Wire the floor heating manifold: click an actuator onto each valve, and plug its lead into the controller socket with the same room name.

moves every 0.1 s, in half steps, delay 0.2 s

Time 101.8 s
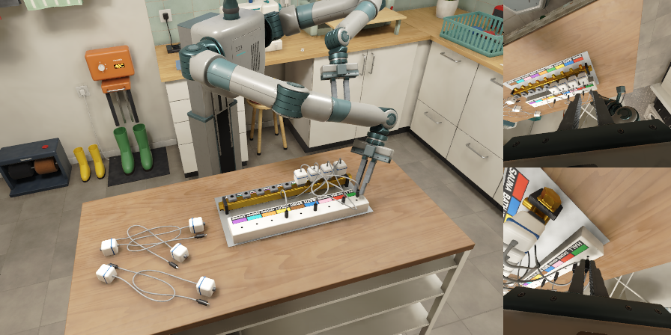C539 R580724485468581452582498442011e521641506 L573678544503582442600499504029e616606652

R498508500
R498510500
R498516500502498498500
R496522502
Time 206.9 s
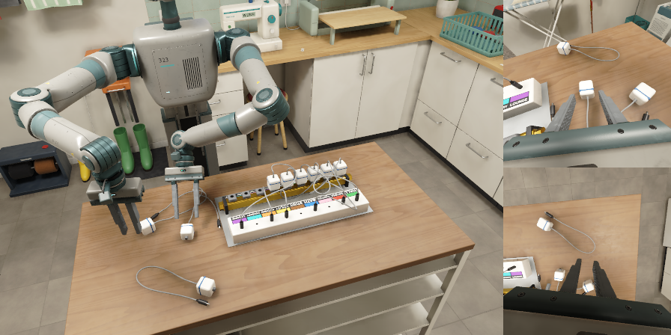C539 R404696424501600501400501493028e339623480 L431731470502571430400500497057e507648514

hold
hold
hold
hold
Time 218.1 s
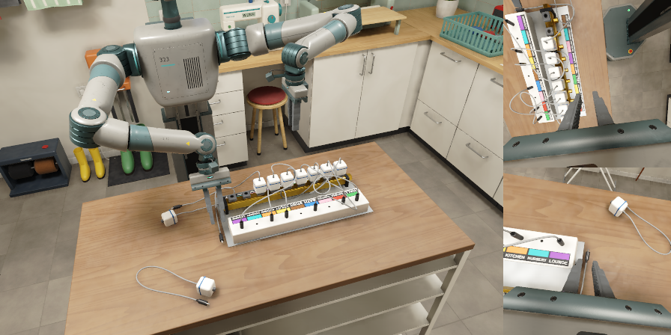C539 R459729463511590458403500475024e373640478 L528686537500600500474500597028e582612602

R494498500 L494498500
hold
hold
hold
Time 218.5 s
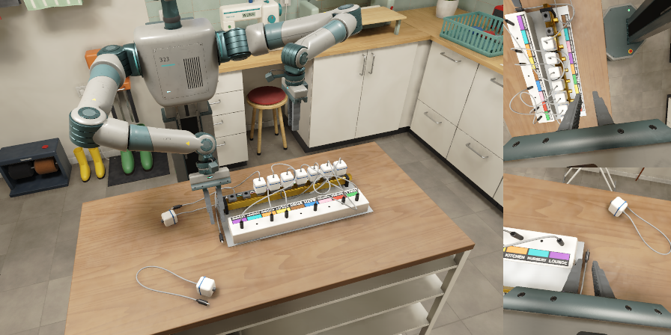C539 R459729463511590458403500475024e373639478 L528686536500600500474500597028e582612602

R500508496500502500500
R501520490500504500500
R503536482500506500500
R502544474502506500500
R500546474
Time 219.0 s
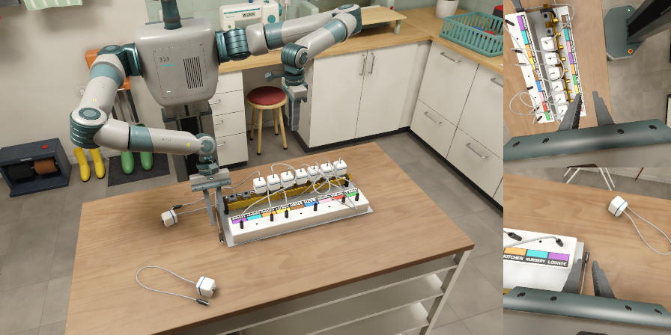C539 R459731462510590458403500476024e373641478 L528686537500600500474500597028e582612602

R495540480500502498500
R489526487
R484514493
R486506499
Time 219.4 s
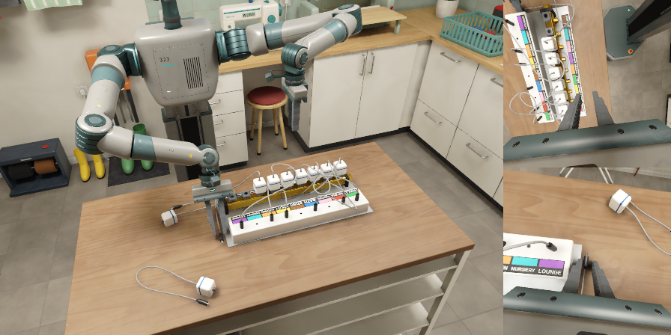C539 R459739457509591459402500478024e375646478 L528686536500600500474500597028e582612602

hold
hold
hold
R494504500500502502475
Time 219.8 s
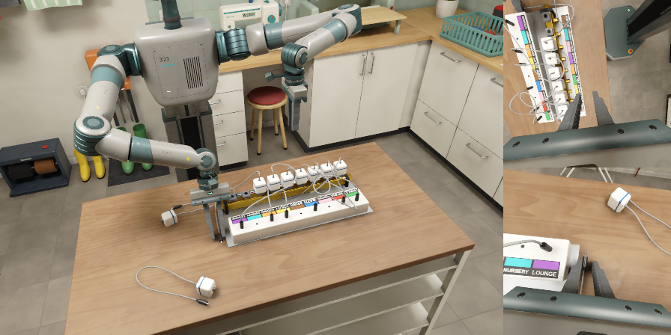C539 R458741456510590458402501478025e373647478 L528686537500600500474501597028e582612602

hold
hold
hold
hold
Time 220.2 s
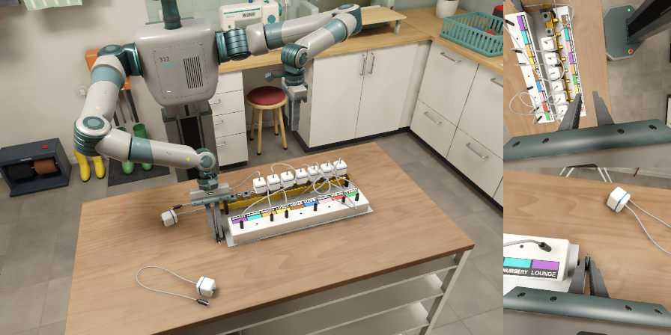C539 R458741456510590458402501479011e373648478 L528686537500600500474500597028e582612602

hold
R482492499502506502500
R468482496502512502500
R450464495502522502500
R436450498502532502500
R415436508502548500500
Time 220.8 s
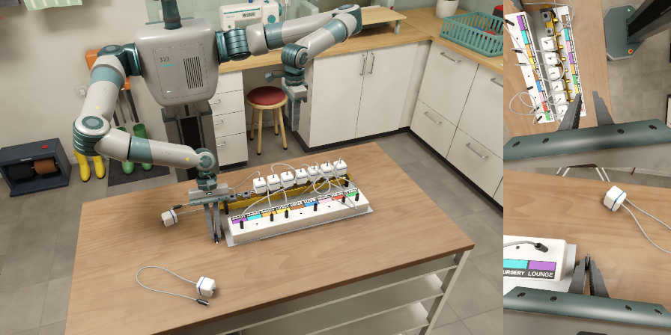C539 R456740456507591459402500482011e372647478 L528686536500600500474500597028e582612602

R400430521502562500500
R389434538502572502500
R384442554502576502500
R381454568500578502500e460486501
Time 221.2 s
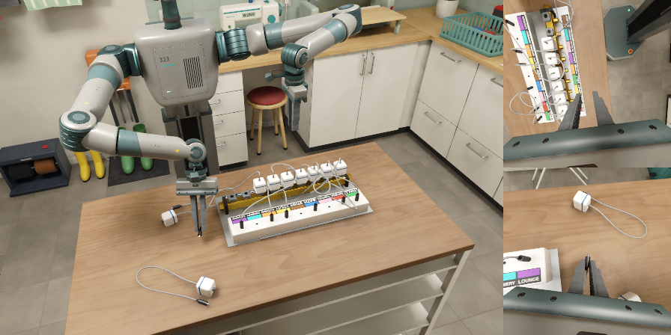C539 R442730457497591459400500509011e364641477 L528686536500600500474500597028e582612602

R380468578500580502500e458494501
R388486588500580502500 Le498498496
R395502597502580504500e468506502
R407518606502578504500e482498501
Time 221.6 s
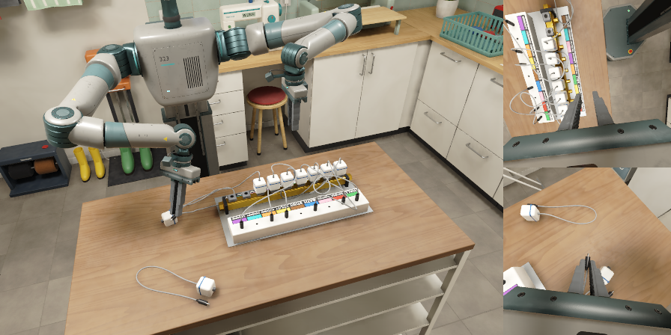C539 R421721467478591465416501554011e355638477 L528686536500600500474500597028e582611602

R418536613500576504500e496496500 Le498498494
R435550606500568504500e498514500
R450558593500556502500e496534502
R461566575502542502500
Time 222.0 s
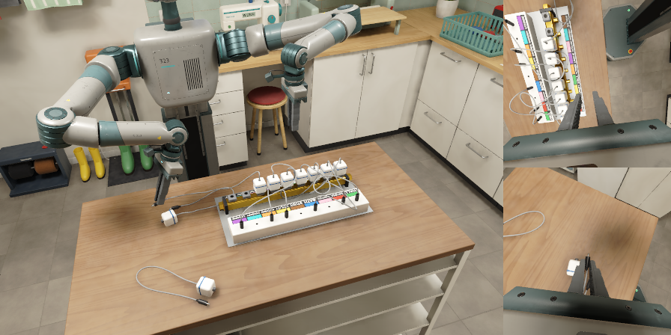C539 R404724486464591479451500587011e350639478 L528686537500600500474500597028e581612602

R472564556502530500500
R484554535500518500500
R493542520500508500500
R497524510
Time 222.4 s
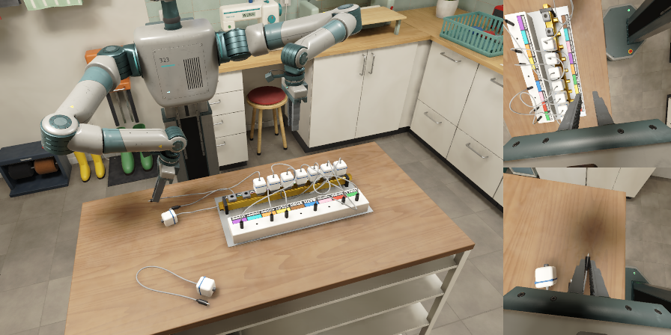C539 R397735500458590491478499598011e350646478 L528686536500600500474500597028e581612602

R500510504
hold
hold
hold
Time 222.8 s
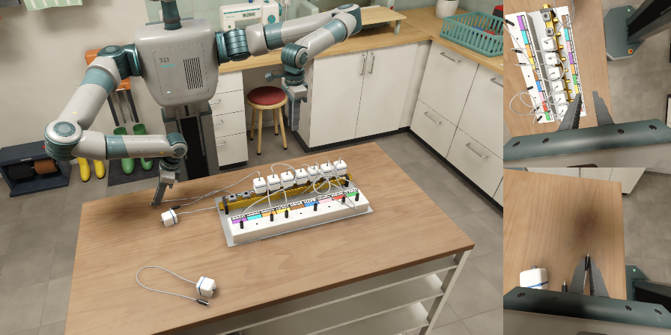C539 R396741502458590493482499598011e350651479 L528686536500600500474500597028e582612602

hold
R498498502500500500517
hold
hold
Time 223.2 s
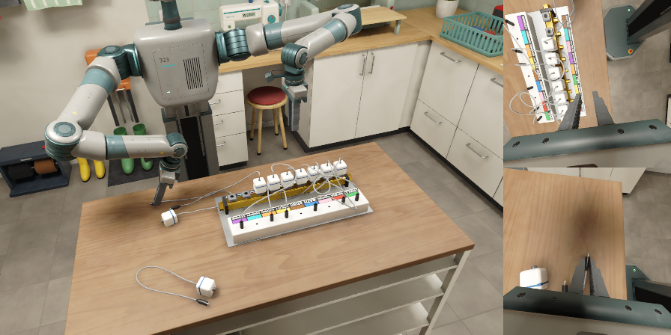C539 R396741502458590493482499598013e350651479 L528686536500600500474500597028e581612602

hold
R500494502
R504484502
R514462503
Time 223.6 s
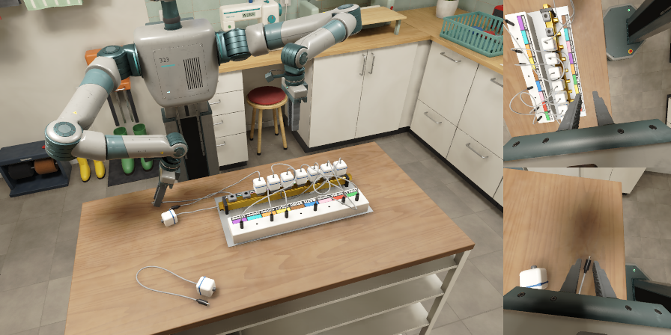C539 R396741502458590493482499598028e350651479 L528686536500600500474500597028e581612602

R528438506
R548426503500496500500
R573432495498490500500e575452493
R587460486498484502500e599444495
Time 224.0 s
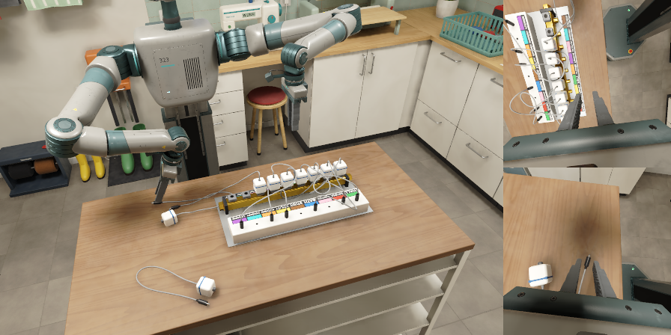C539 R400733503458590493482499598028e352647478 L528686536500600500474500597028e581612602

R592496478498480504500e610464502
R576518477498480504500e588488504
R553522482498484502500
R529514488
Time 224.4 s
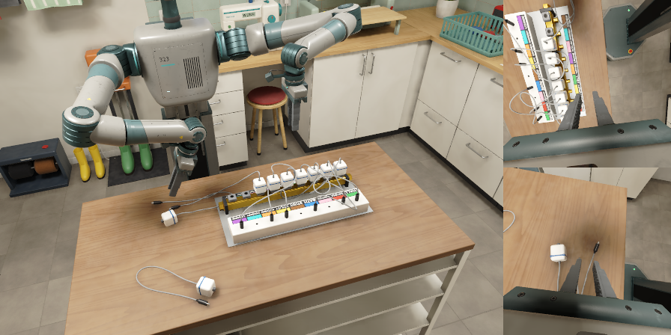C539 R415728500457589488472500596028e368639477 L528686537500600500474500597028e582611602

R512504495500496498500 L494494502
R502500500500498498500
hold
hold
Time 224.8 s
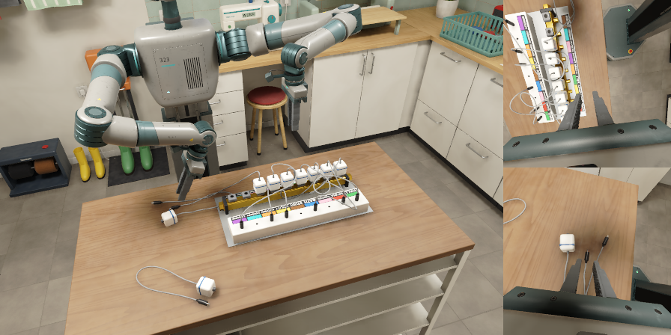C539 R421730497458589485466500594028e376639478 L528686536500600500474500597028e581611602

hold
R492512497
R484524495
R476540492500500498500
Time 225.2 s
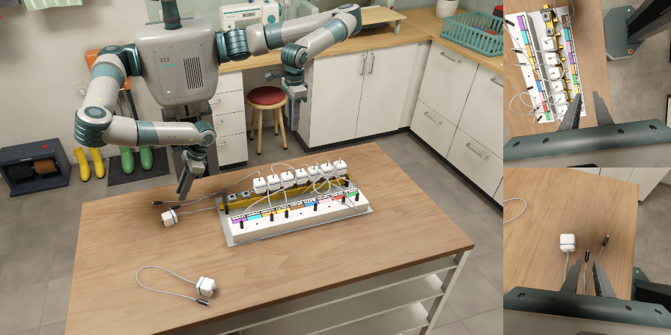C539 R421730497458589485466500594028e376639478 L528686537500600500474500597028e581611602

R472546492502502496500
R474546492
R478536494
R488522497500500498500
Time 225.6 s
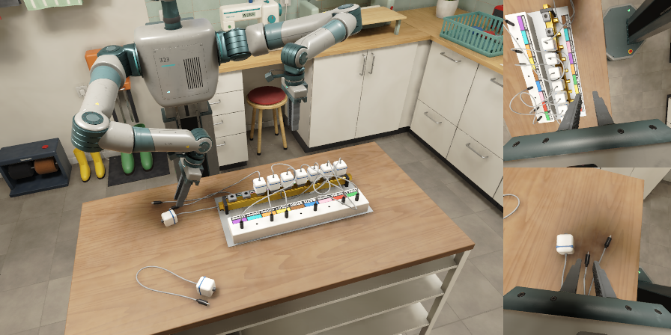C539 R418738496459590486467500594028e373643478 L528686536500600500474500597028e581611602

R494508500
hold
hold
hold
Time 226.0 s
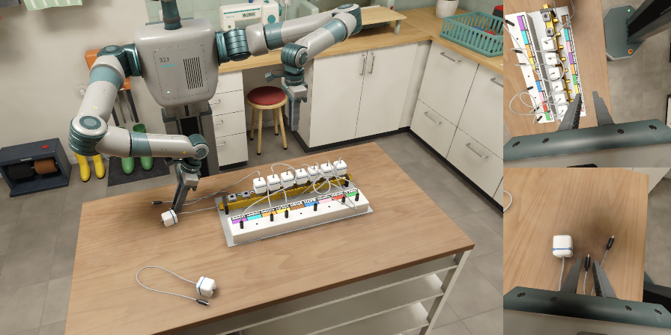C539 R416742495460590486467500594028e370647478 L528686537500600500474500597028e581611602

R498498502500500500472
hold
hold
hold
hold
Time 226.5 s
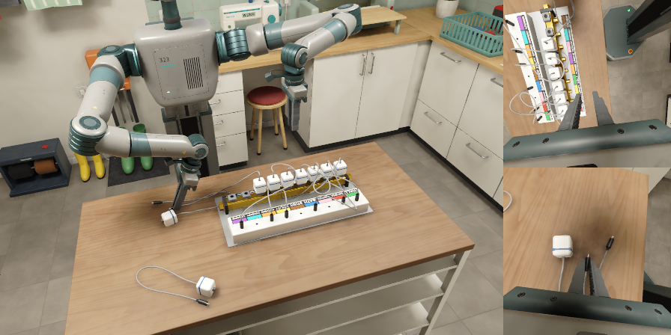C539 R416742495459590486467500594011e370647478 L528686536500600500474500597028e581611602

hold
R498486502
R498472504
R497456520498508498500
R495450542500518498500
R491464574500536498500e504494500
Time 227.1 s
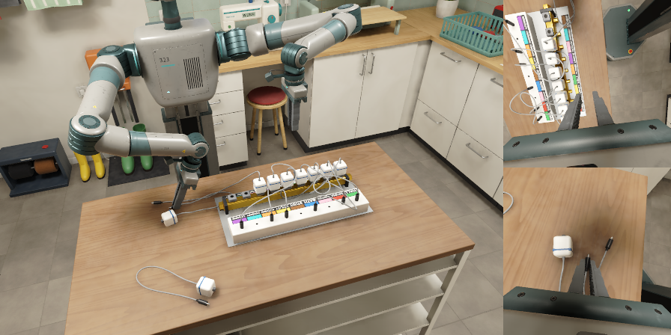C539 R416740495460590486467500594011e370645478 L528686536500600500474500597028e581611602

R488488593500552500500e508518503
R488518591500550500500e510536505
R491536574502538500500
R495540546502522500500
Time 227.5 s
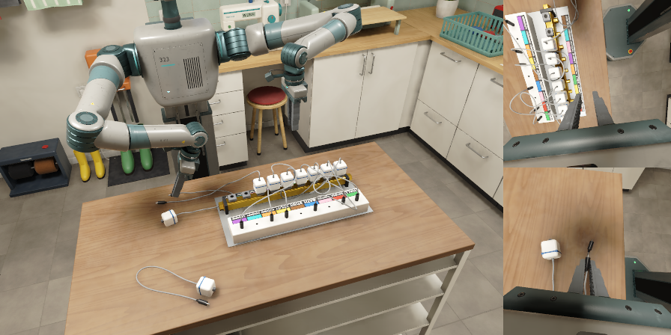C539 R415733506459591493486501599011e370644478 L528685537500600500474500597028e581611602

R496536526
R497524512
hold
hold
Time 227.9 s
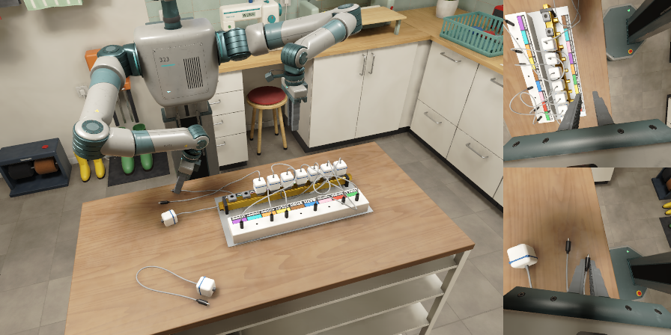C539 R414740516458591501504500600011e371651479 L528686536500600500474500597028e581611602

hold
R498498500500500500515
hold
hold
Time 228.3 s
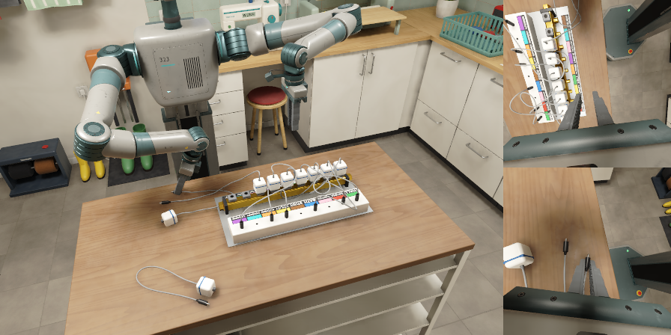C539 R414742517458591501504500600011e371652479 L528686537500600500474500597028e581611602

hold
R500496502 L496498502
R504486502 L484504497500502504500
R512470501 L466510492499502508500
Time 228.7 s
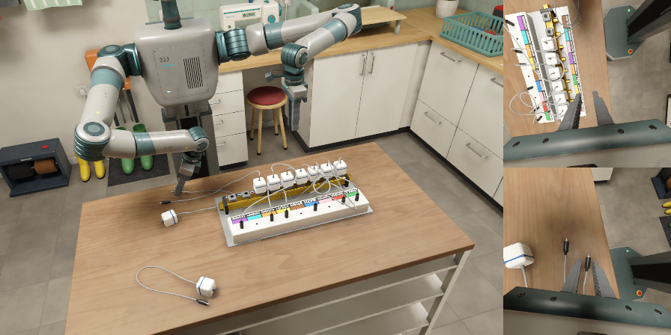C539 R414741516458591501504500600026e371652479 L528686536500600500474500597028e581611602

R526440500 L437524484499502514500
R538416495498506498500 L407536476499504520500
R542416473489524491500 L384546468496506528500e485506427
R538434446477546482500 L370550463496506532500e483512421
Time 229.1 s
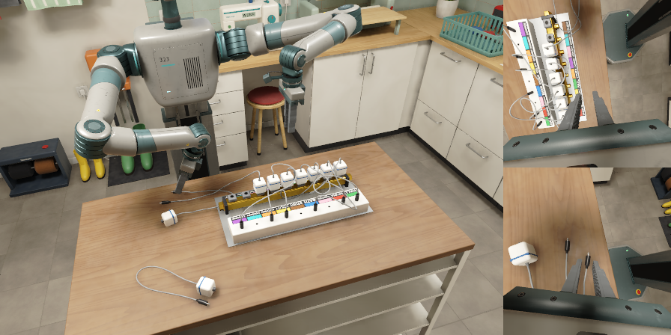C539 R416736516458591501504500600026e373649479 L523688535496600500475499597028e581612599

R529464430469562478500 L362552462496506534500e480522414
R519488421470570474531 L358554462496506534500e478534410
R516500419472572472500 L358554460494506536500e476544412
R516504417474574470500 L360554460494506536500e472552412
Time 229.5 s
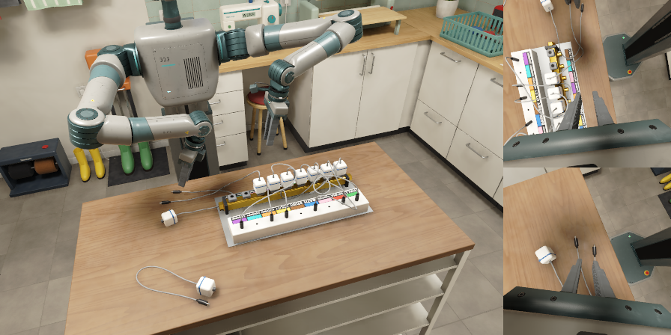C539 R424724508466594500527510596026e370640477 L501697529479598499479497598028e578613584

R516504419476574470500 L362554460494506536500e466560411
R516504419480576471500 L362556462494506536500e462568413
R514504419482576469500 L360556462492504536500e456576415
R514504417486576467500 L360554462492504536500e452584416
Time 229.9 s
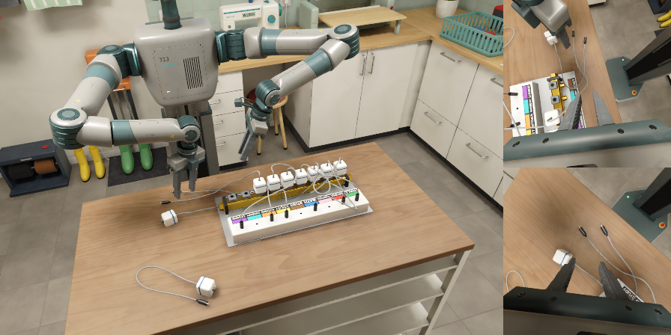C539 R427725493482598496569516570057e359640477 L476707521459591498484495599028e572621567

R516502419488576467500 L360554460492504534500e447592422
R516504419492576465500 L362554462492506534500e441602428
R516502419496576466500 L362556462492504536500e436608435
R516504419498576464500 L364554463492504536500e430608441
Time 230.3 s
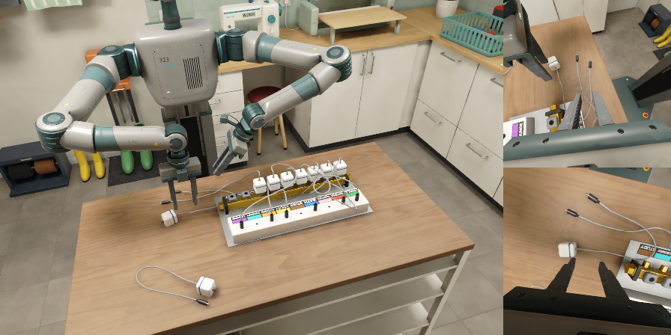C539 R430726478498600491596504528057e348643478 L451718514440580496488496599028e564635552

R516502419502576464500 L370552463492502534500
R516504419505574462500 L384546466490502529500
R516502417509574463500 L411536476493502522500
R518502419511572461500e473538514 L441522484495500514500
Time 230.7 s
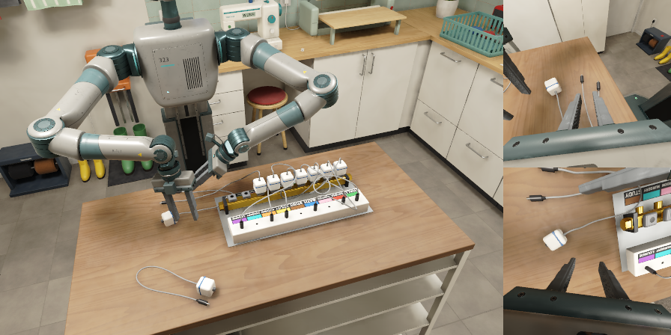C539 R433727463515598488596483480057e339649480 L427728507425566496492497600028e551654540

R517502421515572461500e479536513 L470510492
R517502421517572459500 L488504499498498504500
R518502419521570459500
R516504419523568459500
